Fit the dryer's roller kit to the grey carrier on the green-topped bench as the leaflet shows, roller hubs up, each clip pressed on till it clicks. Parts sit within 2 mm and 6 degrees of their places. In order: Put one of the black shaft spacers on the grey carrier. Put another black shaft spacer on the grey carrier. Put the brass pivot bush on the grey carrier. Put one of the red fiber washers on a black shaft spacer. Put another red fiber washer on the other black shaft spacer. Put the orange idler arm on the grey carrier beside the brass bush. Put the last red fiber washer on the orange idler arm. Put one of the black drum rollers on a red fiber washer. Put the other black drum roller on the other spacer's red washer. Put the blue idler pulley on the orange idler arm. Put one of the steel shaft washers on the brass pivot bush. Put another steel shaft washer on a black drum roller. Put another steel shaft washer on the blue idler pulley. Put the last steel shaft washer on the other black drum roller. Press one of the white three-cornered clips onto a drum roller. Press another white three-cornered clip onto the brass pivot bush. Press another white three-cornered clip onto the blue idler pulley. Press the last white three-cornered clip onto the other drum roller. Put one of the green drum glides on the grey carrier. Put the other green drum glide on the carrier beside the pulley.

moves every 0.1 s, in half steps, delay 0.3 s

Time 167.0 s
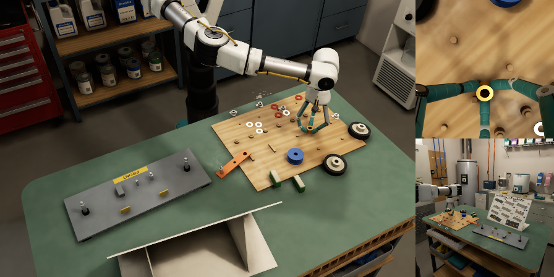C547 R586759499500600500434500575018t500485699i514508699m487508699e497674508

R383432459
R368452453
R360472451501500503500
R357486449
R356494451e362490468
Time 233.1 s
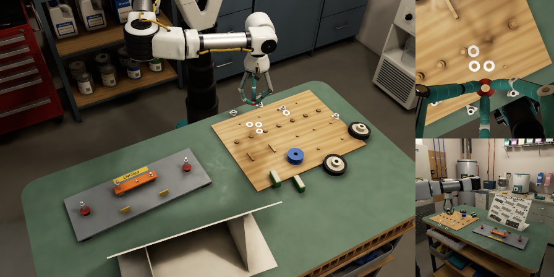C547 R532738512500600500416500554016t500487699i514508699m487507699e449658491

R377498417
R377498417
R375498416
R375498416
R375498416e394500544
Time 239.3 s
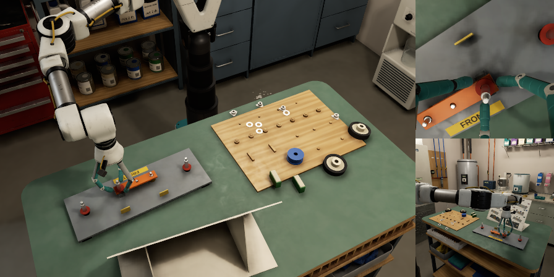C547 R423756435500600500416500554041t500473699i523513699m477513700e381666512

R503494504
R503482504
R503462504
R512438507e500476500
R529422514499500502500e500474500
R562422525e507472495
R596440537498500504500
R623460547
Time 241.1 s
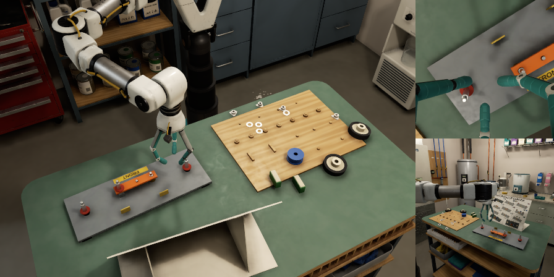C547 R469741451495600498416497554042t500473699i524514699m476514700e399660501

R644498554498500504500
R644496554
R644498554496500503500
R645498556e630498487
R646498555496502503500
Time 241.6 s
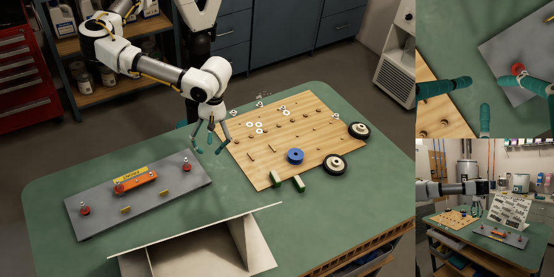C547 R500741462493600497416495554042t500473699i524514699m476514700e425659492

R646498555
R646496555498500504500
R645498556
R645498556498500504500
R643498556
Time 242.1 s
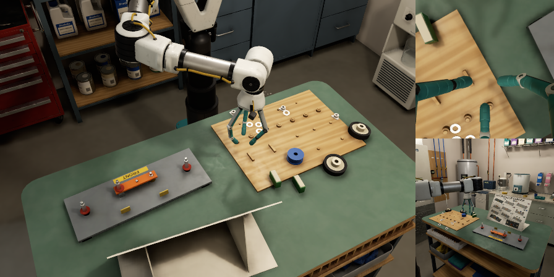C547 R526741470491599495416495555042t500473699i524514699m476514700e446658491

R643498556496500503500
R646500555
R646504555496500503500
R638510553
R626516549
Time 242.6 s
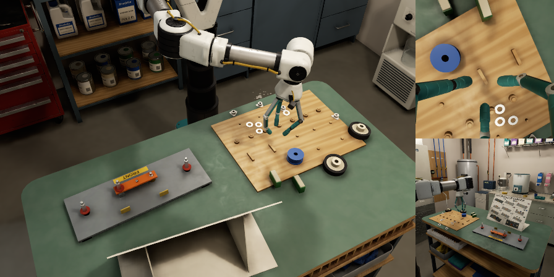C547 R554741480488599495417493555042t500473699i524514699m476514700e475659496

R601524540497500501500
R574532531
R546530521
R524520511
hold
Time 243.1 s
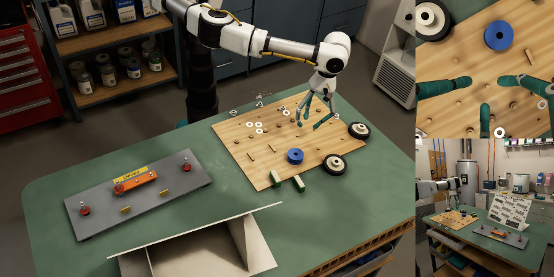C547 R581743490486599494417491555042t500473699i524514699m476514700e504663512

hold
hold
hold
R498498504
hold
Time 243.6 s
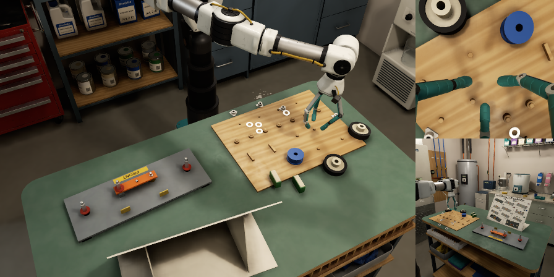C547 R587747492486599494417492555042t500473699i524514699m476514700e510666519

hold
hold
hold
hold
R497498501
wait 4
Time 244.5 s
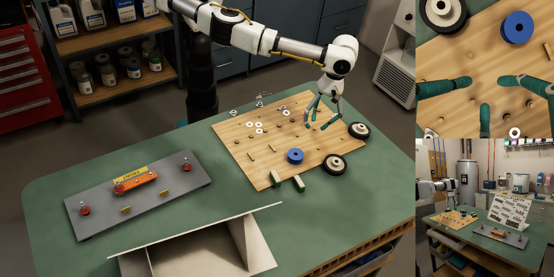C547 R587747492486599493417492555042t500473699i524514699m476514700e510666518

B501503500
B504513500
B508528500
R510502508 B512542500
B515552500
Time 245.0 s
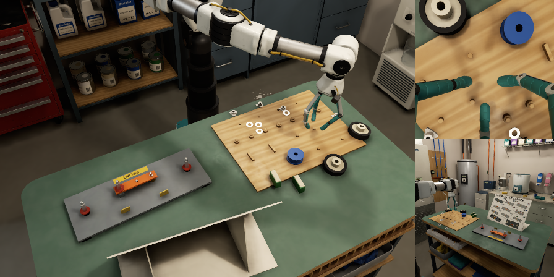C547 R587747491486599494417492555042t500473699i524514699m476514700e510666518

B517558500
B518559500
B517555500
B515548500
B512537500
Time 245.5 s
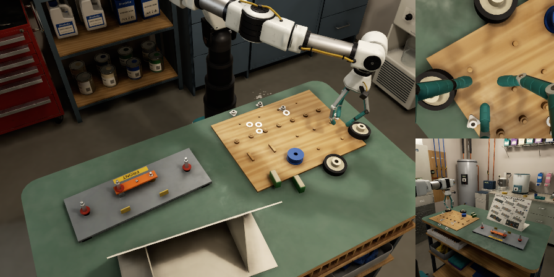C547 R617748497486599493417492555042t500473699i524514699m476514700e541666525

R488494498 B508524500
B503510500
hold
hold
hold
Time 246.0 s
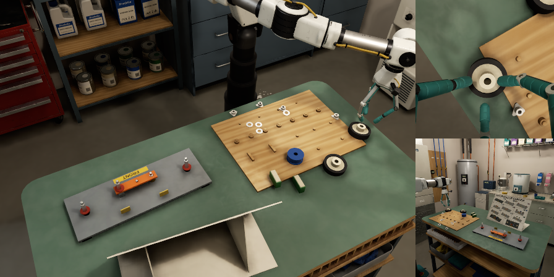C547 R635748499485599493417492555042t500473699i524514699m476514700e556666525

hold
hold
hold
hold
hold
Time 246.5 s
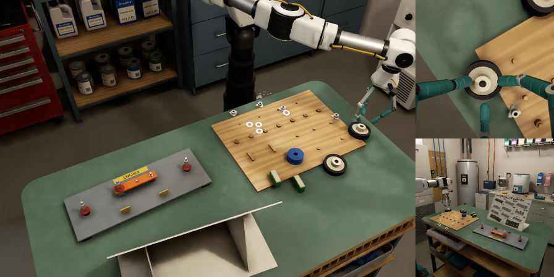C547 R633747499486599494417492555042t500473699i524514699m476514700e556666525

hold
R495508504
R494520506
R493532505
R491538504500498500500
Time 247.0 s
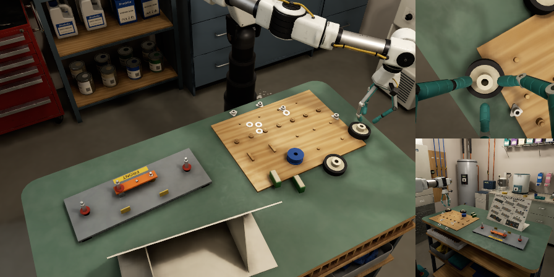C547 R633748499486599493417492555042t500473699i524514699m476514700e557666526

R490540501
R490540501
R493532501
R496522503
hold
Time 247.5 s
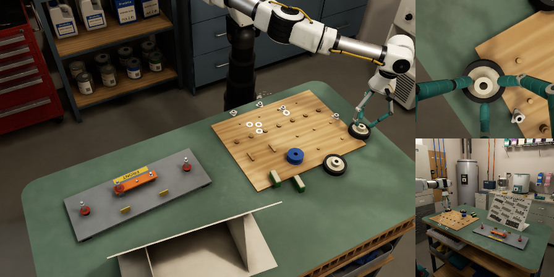C547 R632755499486599493416492554042t500473699i524514699m476514700e555670525

hold
hold
hold
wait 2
R500498504
hold
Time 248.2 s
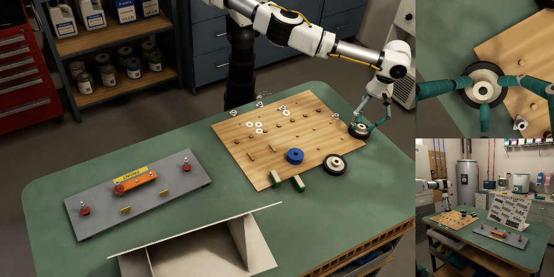C547 R631758499486599493416492554042t500473699i524514699m476514700e555671525

hold
Rt500505500i496497500m504497500
R501498503
Rt500505500i496498500m504497500
Rt500505500i496498500m504498500
Rt500505500i496498500m504498500
Rt500505500i496498500m504498500
Rt500499500i496498500m501500500
Rt500503499i497498499m503498499
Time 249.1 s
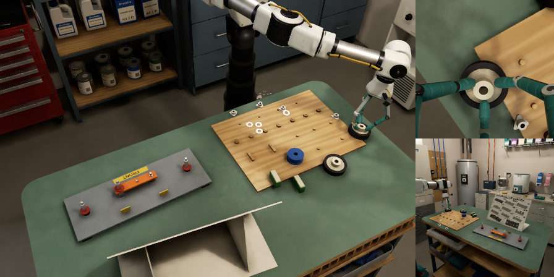C547 R632758499486599493416492554030t500479699i519511699m481511699e555671525

Rt500509497i490494496m511493496
Rt500513496i487492495m515491495
hold
Rm513492495
Rt500511497
Rm512491495
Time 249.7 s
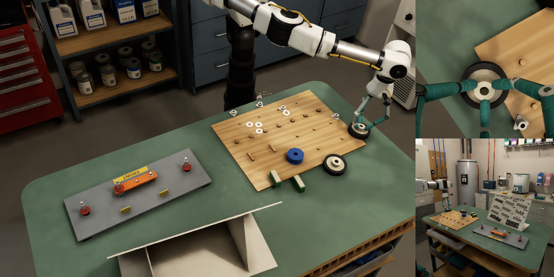C547 R632758499486599493416492554023t500482699i515509699m484510699e555671525

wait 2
R498474504
R496448503501500498500
R487416499
R470398497
R440396488501500498500t500512496i487491494m514490494
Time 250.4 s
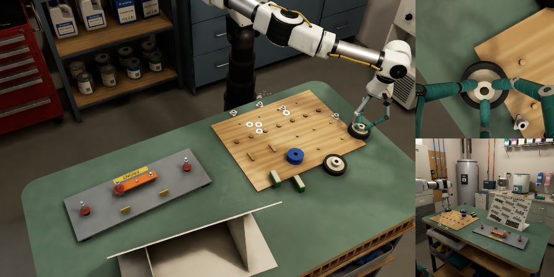C547 R632757499486599493416492554023t500482699i515509699m484510699e555670524

R408406484502500496500t500514496i485489494m516489494
R381428476t500516495i483488493m518488493
R362450473504500497500
R353468472504500497500
R351484473504500497500t500515495
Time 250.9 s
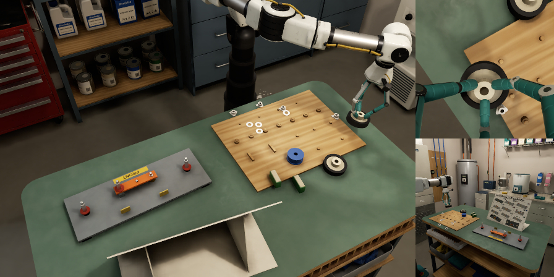C547 R624741498488599494416493554023t500482699i515509699m484509699e544661515

R352492471504500497500
R352496471
R352496471503500499500
R352496471503500499500
R352496471504500497500
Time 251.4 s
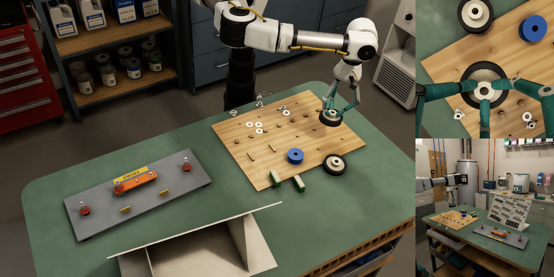C547 R593734491491600495416495554023t500482699i515509699m484509699e508656500

R352498471
R352498471504502497500i484488493m517487492
R353498472
R353496472502500496500
R353496472e360502540
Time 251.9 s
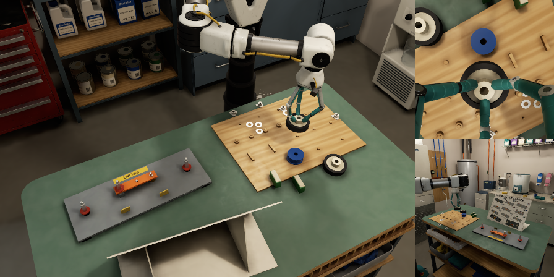C547 R564734485494600497416496554023t500482699i515509699m484509699e478657499

R352496471502500496500e362500548
R352498471
R351498473503500499500
R352498471503500499500
R353496472503500499500
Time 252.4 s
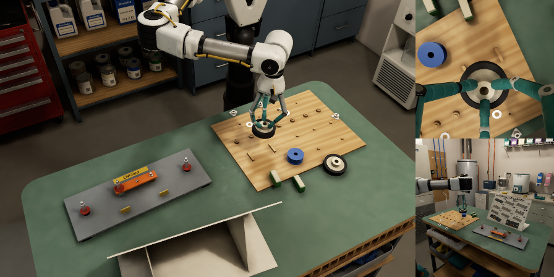C547 R538734479496600498416498554023t500482699i515508699m484509699e455657505

R352496471502500496500
R352496471
R353498472501500498500m516487493
R363498475501500498500
R377498478
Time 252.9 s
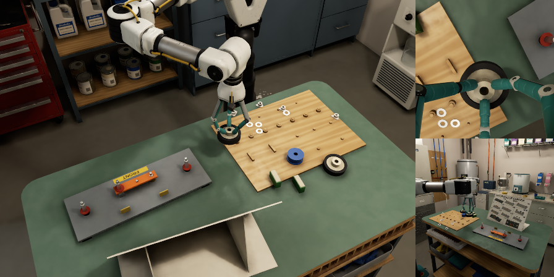C547 R508734473498600499416498554023t500482699i515508699m484509699e432659517

R400496482
R424496486
R452496492
R477496496
hold
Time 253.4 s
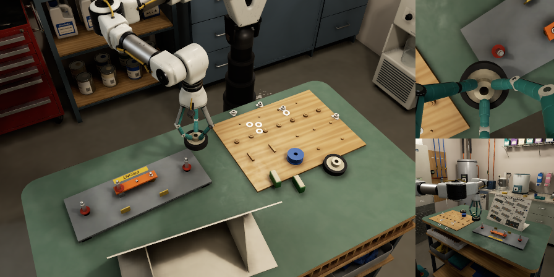C547 R482734468500600500416500554023t500482699i515508699m484509699e418661530

Ri485487493m516487493
hold
hold
hold
hold
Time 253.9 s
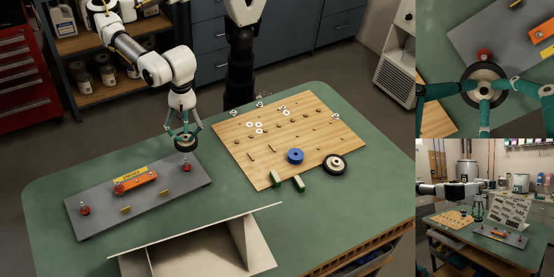C547 R475734467500600500416499554023t500482699i515508699m484509699e416661532

R504496502
hold
hold
R503496504501500498500
hold
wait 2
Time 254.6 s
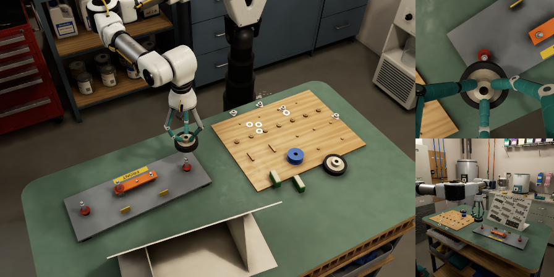C547 R476734466499600500416499554023t500481699i515508699m484509699e416661532

R500504488498500499500
R497512476
R497520464
R497522460498500499500t500516495i485488494m515486494
R499522465e514500483
